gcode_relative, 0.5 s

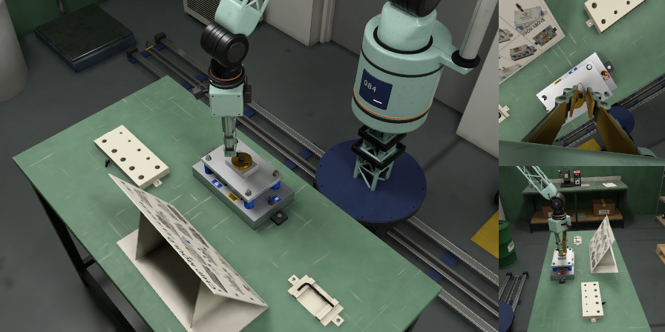R 771 -34 169, 0 0 -100, -68 -73 0, 24. Base. Camera 1390 741 1198, -44 -50 -75, -74 67 -1

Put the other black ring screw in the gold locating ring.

G91 G1 X65.5 Y-81.9 Z-10.1 A0.0 B-0.1 C21.3 S26.3
